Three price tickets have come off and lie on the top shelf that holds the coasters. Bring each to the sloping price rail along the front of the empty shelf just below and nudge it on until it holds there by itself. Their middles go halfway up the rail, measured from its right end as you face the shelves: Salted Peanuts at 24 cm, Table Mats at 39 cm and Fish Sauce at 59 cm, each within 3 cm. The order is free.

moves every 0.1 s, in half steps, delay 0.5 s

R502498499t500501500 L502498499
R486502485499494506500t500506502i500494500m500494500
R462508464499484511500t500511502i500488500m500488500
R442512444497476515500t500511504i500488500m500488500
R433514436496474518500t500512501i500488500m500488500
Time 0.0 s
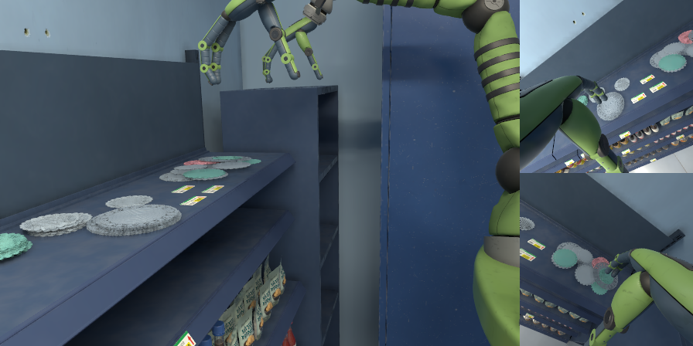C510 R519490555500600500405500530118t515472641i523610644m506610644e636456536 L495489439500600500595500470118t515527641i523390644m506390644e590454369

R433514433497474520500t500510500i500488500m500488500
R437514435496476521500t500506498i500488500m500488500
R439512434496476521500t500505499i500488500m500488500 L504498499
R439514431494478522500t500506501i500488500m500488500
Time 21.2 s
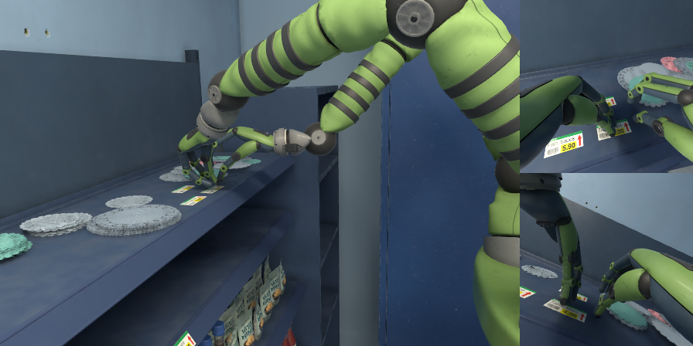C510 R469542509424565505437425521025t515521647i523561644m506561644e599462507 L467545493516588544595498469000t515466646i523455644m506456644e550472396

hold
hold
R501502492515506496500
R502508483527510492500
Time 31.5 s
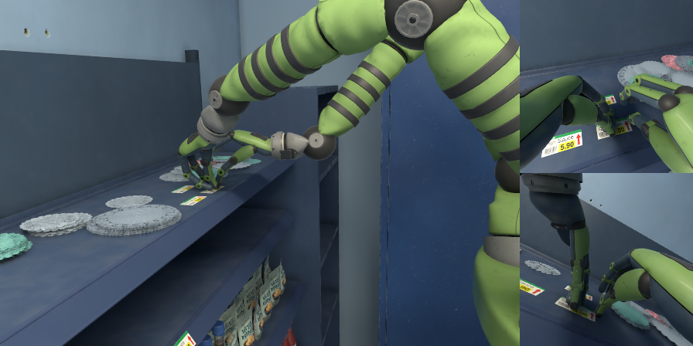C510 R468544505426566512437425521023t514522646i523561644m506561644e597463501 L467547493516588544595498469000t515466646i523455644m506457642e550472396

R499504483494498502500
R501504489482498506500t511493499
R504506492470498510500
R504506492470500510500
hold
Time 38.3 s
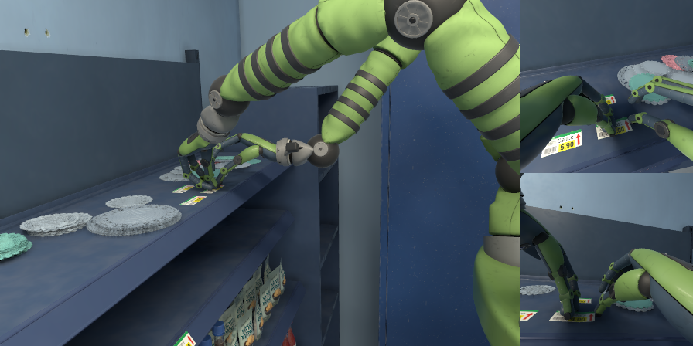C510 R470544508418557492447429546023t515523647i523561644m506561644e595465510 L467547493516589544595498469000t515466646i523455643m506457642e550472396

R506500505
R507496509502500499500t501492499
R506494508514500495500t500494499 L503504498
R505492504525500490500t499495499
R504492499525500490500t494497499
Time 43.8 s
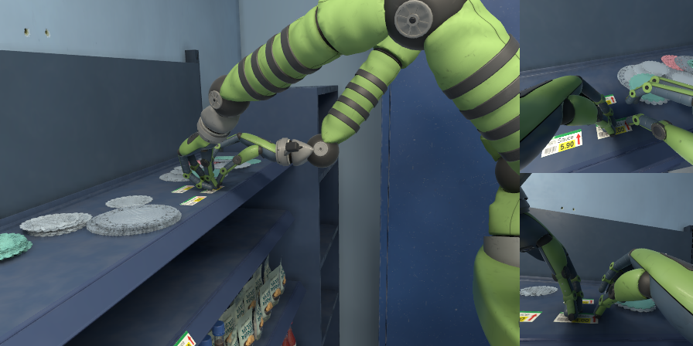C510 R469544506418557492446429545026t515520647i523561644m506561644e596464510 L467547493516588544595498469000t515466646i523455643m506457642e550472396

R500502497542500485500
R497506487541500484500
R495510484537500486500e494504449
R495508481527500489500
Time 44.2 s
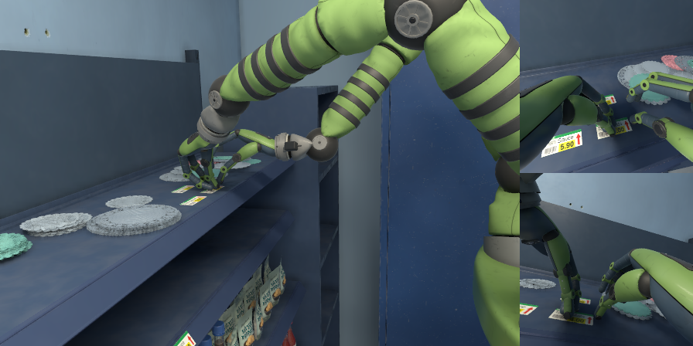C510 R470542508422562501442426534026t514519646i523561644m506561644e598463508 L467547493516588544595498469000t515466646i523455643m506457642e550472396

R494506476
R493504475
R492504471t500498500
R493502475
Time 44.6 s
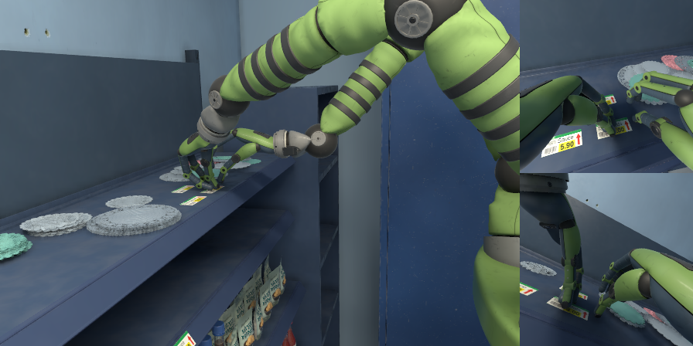C510 R470543507427567514436426518024t515521647i523561644m506561644e598463502 L467547493516588544595498469000t515466646i523455643m506457642e550472396

Rt501496500
R497502487t504496500
Rt506496500
R502502493492498503500t507496500
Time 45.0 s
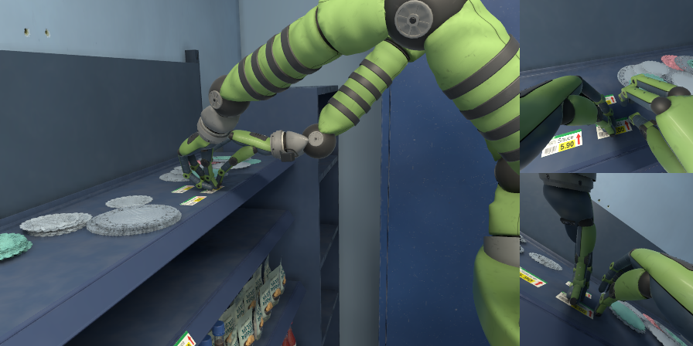C510 R468544504429567519434426513022t514524646i523561644m506561644e597463497 L468547493516588544595498469000t515466646i523455643m506457642e550472396

R503502498477498510500t508496500
R505504504464498515500t509495500
R506504508453500518500t510495500
R506504505458500515500t510495500
R503504498470498510500t510495500
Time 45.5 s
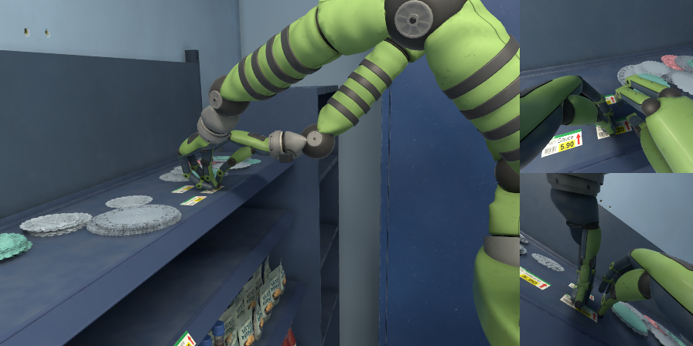C510 R468544504429567520434426513023t510523646i523561644m506561644e597464496 L467547493516588544595498469000t515466646i523455643m506457642e550472396

Rt510494500
hold
Rt511493500
hold
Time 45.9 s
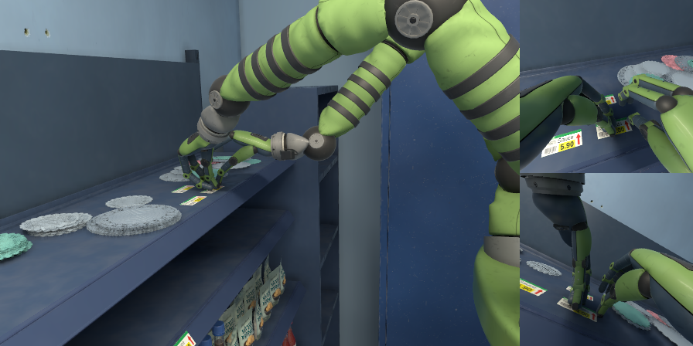C510 R469544505424565509439425525023t512522646i523561644m506561644e597464503 L467547493516588544595498469000t515466646i523455643m506457642e550472396

Rt511493500
R498502484t511493500
R496498485t511493500
R495498484
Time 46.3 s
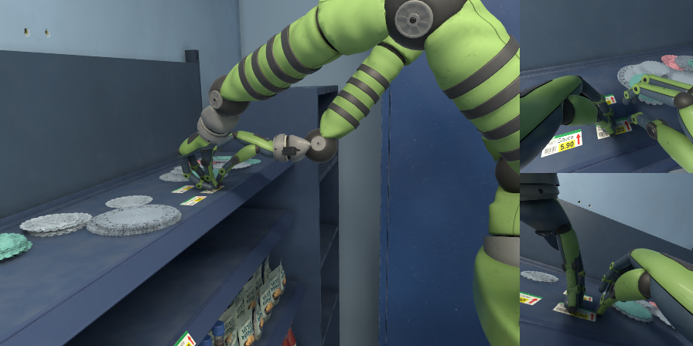C510 R469544506422563503441426531023t513522646i523561644m506561644e596464505 L467547493516588544595498469000t515466646i523455643m506457642e550472396

R495498484t511493500
hold
Rt512495500
Rt512496500
hold
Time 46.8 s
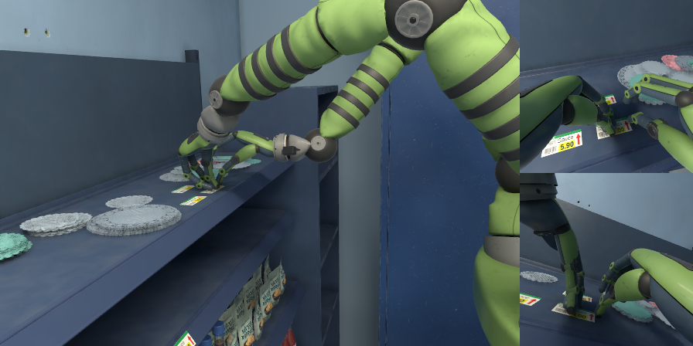C510 R469543506422563503441426531025t514520647i523561644m506561644e597464505 L467547493516589544595498469000t515466646i523455643m506457642e550472396

Rt512497500
R498500481
R497498482t512498500
R497496482
hold
Rt512499500
Rt512500500
hold
Rt512501500
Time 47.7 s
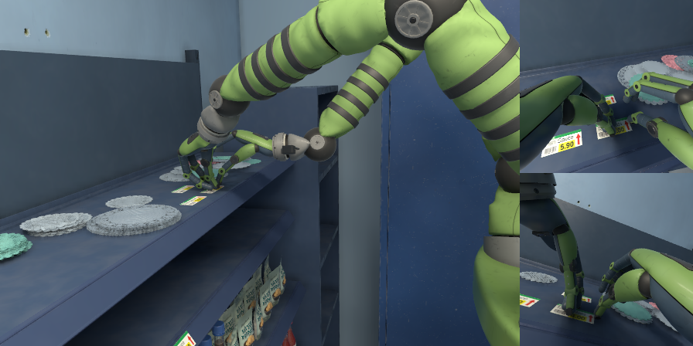C510 R468543507423563503441426531027t515519647i523561644m506561644e597464505 L467547493516589544595498469000t515466646i523455643m506457642e550472396

Rt512501500
R498496481
R498494481t512502500
R498492481
hold
Rt512502500
hold
Rt511501500
hold
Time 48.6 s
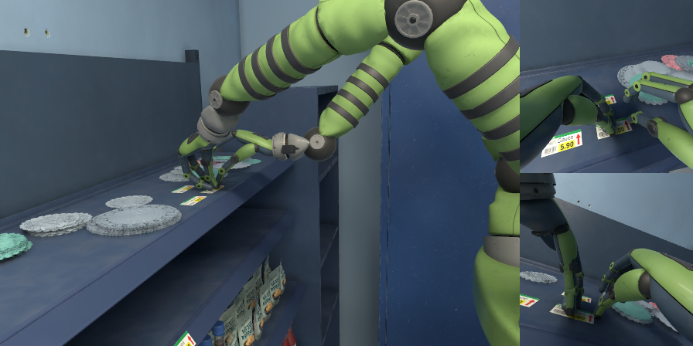C510 R468543507423563503440426531026t515520647i523561644m506561644e597464505 L467547493516589544595498469000t515466646i523455643m506457642e550472396

hold
R500500493t510499500
R504498502498500501500
R506498505509500498500
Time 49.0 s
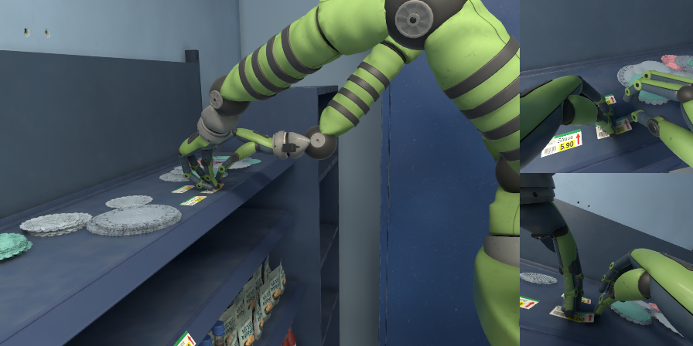C510 R469542507423563503440426531024t516522647i523561644m506561644e597463505 L468547493516589544595498469000t515466646i523455643m506457642e550472396

R509498505518500494500t507498500
R507496502518500494500t504498500
Rt502497500 L503504498
Rt494499500
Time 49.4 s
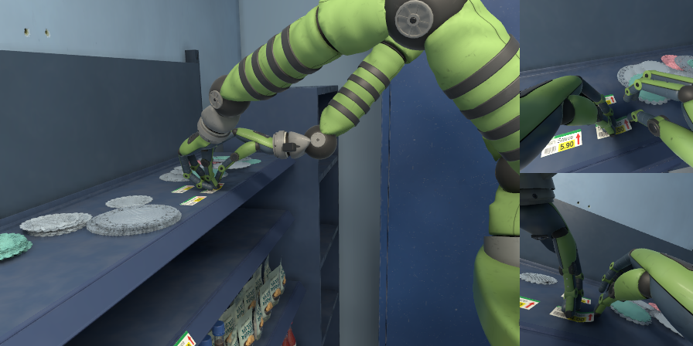C510 R469542507423563503440426531023t517522647i523561644m506561644e598463506 L468547493516588544595498469000t515466646i523455643m506457642e550472396

Rt491500500
R503498500
hold
R503500500503500500500
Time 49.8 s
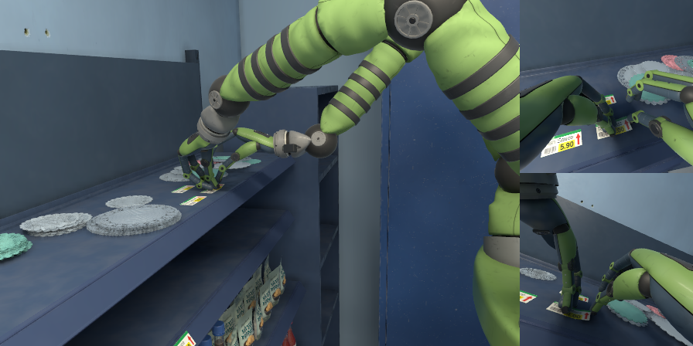C510 R470542508425565507438426525024t524521647i523561644m506561644e599462505 L468547493516588544595498469000t515466646i523455643m506457642e550472396

R502504496512500496500t499500500
R498508491522500493500
R499510488521500491500
R497510487
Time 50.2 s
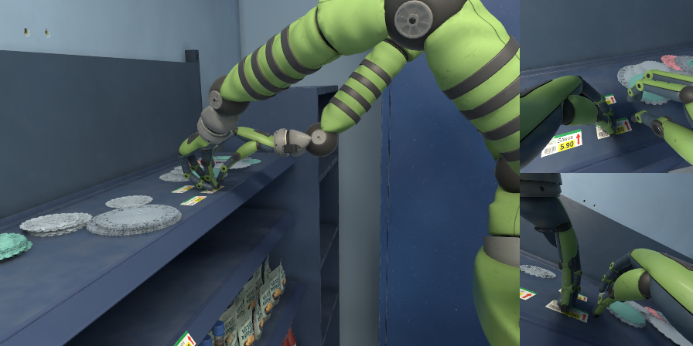C510 R470542508425565508438426524025t516521647i523561644m506561644e599462505 L468547493516588544595498469000t515466646i523455643m506457642e550472396

R496506485
R497506482
R494504479
R494504476
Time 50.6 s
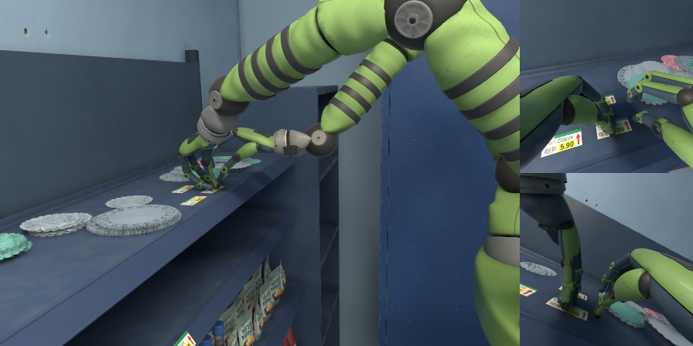C510 R470543508426566513436425520025t515521647i523561644m506561644e598463502 L468547493516588544595498469000t515466646i523455643m506457642e550472396

Rt501497500
R499504488497500502500t502496500
R502504499485500507500
R504506505470500513500t504495500
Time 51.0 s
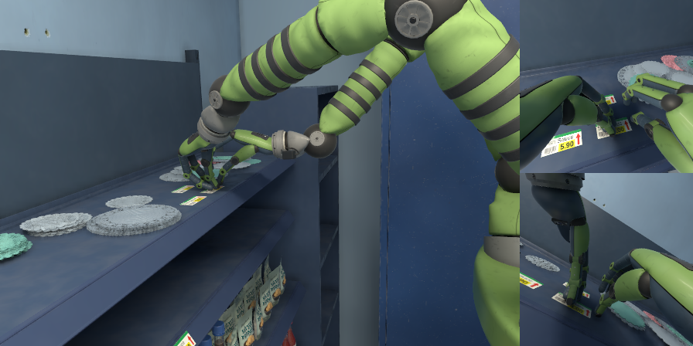C510 R469544506427567516435426517022t514523647i523561644m506561644e598463500 L468547493516588544595498469000t515466646i523455643m506457642e550472396

R507508509457500516500t505495500
R507508512451500518500t505495500
R507510512449498519500t506494500
R507508509451498518500
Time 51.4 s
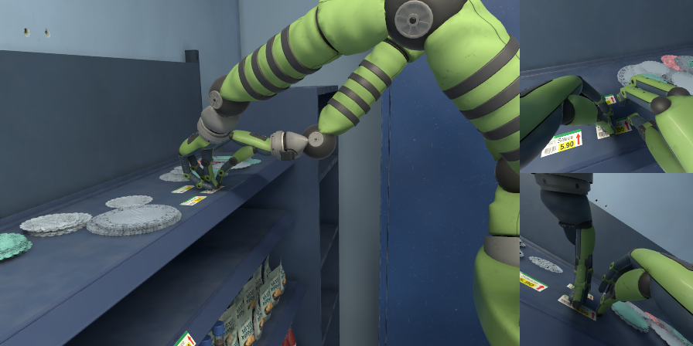C510 R468544504427567516435426517022t512523647i523561644m506561644e597463500 L468547493516588544595498469000t515466646i523455643m506457642e550472396

R504508505463498514500t506493499
R503508498
R501506494t503492499
hold
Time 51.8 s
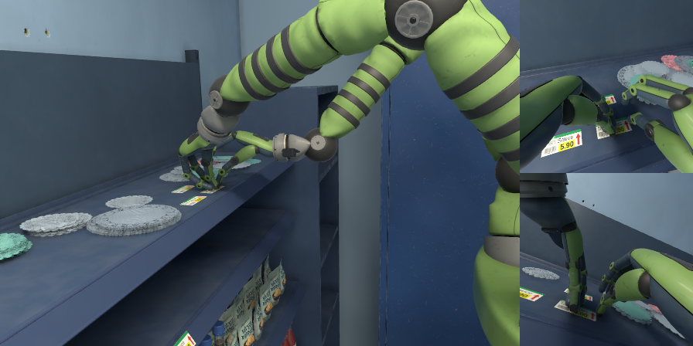C510 R469544506422563503441426533022t513524647i523561644m506561644e596464507 L468547493516588544595498469000t515466646i523455643m506457642e550472396

Rt500492499
Rt499492499
R502502496500500500500t498492499
R502494496506500498500
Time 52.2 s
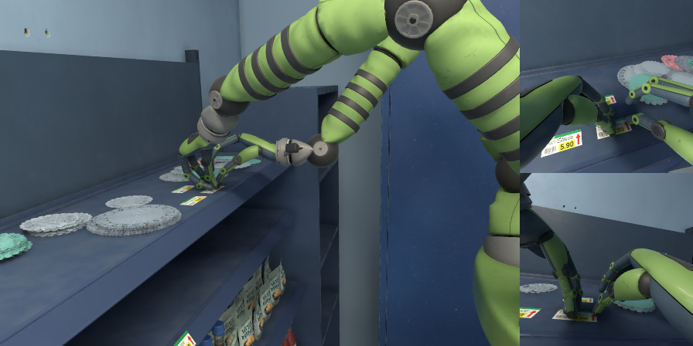C510 R469544507418557491446429545023t518523647i523561644m506561644e595465510 L468547493516588544595498469000t515466646i523455643m506457642e550472396

R502486496514500495500t497492499
R503484500523500490500t497492499e514490479
R504486505530500490500
R505488506534500489500t498496499
R505492506537500486500t499501500
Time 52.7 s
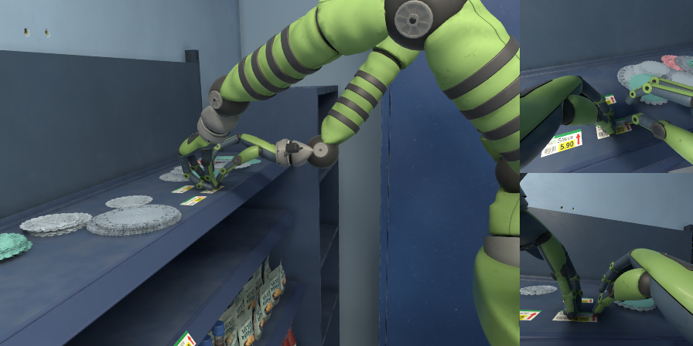C510 R469544507418556491446429546024t518522647i523561644m506561644e595465510 L468547493516588544595498469000t515466646i523455643m506457642e550472396

R503498500541500484500t500504500
R501502492543500484500
R499508486539500485500t500503500
R495510481531500488500
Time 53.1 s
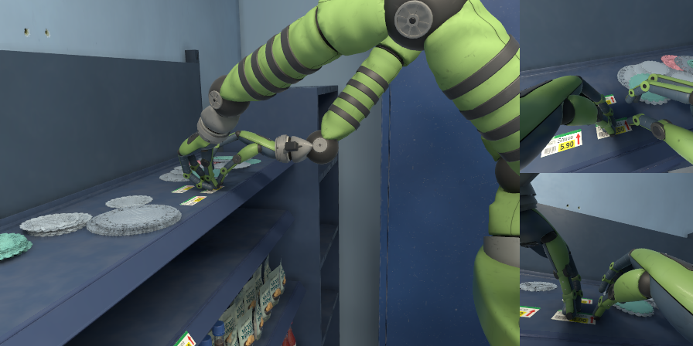C510 R469543507421561497443427538029t515517647i523561644m506561644e597463507 L468547493516588544595498469000t515466646i523455643m506457642e550472396

R493508478521500491500
R493506475
R492504473
R492504471t501498500
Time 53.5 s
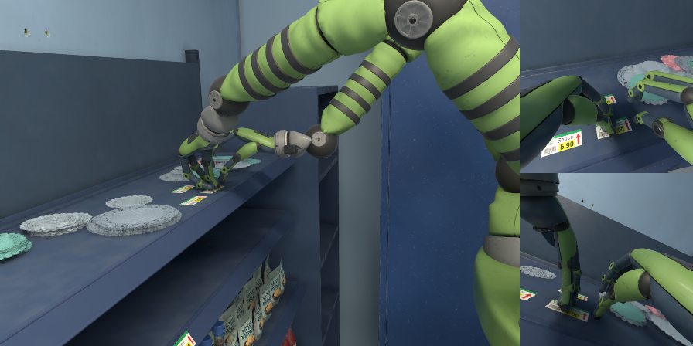C510 R470543508426566511437425521025t515520647i523561644m506561644e598463502 L468547493516588544595498469000t515466646i523455643m506457642e550472396

Rt502496500
hold
R499502488498500501500t505496500
R500504490497500502500t507496500
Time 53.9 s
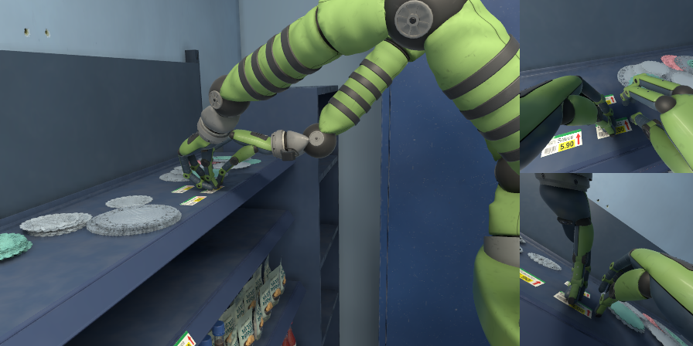C510 R469544505429567519434426513022t514523647i523561644m506561644e598463498 L468547493516588544595498469000t515466646i523455643m506457642e550472396

R501502494483500508500t508495500 L503504500
R503504500469500512500
R506504505457498516500t509495500
R505504506453498518500t510495500
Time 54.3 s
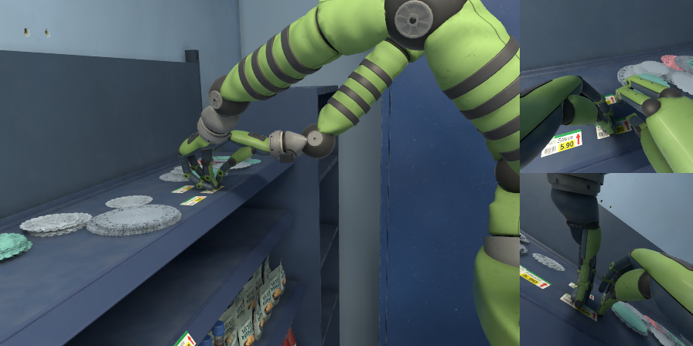C510 R468544504429568520433426512023t511523646i523561644m506561644e597464496 L468547493516588544595498469000t515466646i523455643m506457642e550472396

R502502503463498514500t511495500
R499498496 L503504498
R495496491t511495500
R496494488
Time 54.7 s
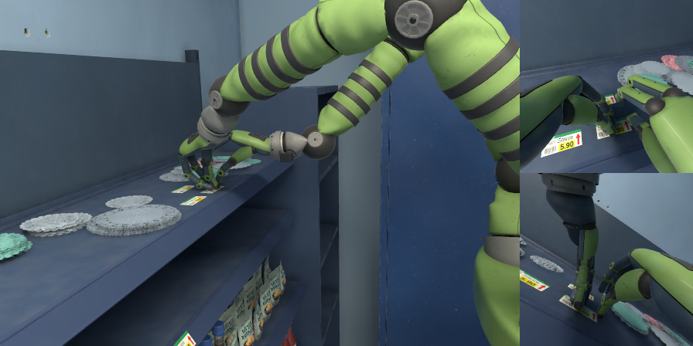C510 R468544504427566515436425519023t511522646i523561644m506561644e597464500 L468547493516588544595498469000t515466646i523455643m506457642e550472396

R496492485t511496500
R496492485497500502500
R498492484t511498500
hold
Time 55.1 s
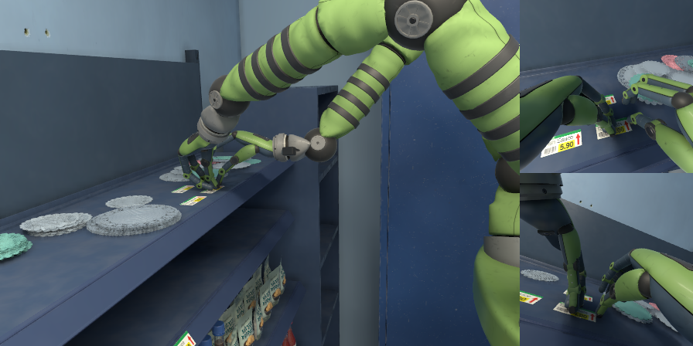C510 R469544506423563503440426531024t513521646i523561644m506561644e597464505 L467547493516588544595498469000t515466646i523455643m506458642e550472396

Rt512500500
hold
Rt512501500
hold
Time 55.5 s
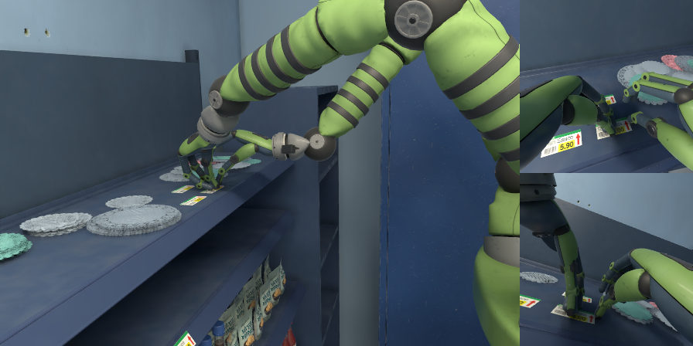C510 R468543506423563503441426531027t513518646i523561644m506561644e597464505 L467547493516588544595498469000t515466646i523455643m506458642e550472396

hold
R498496484492500503500t511501500
R497494487488500504500
R499494488482500506500
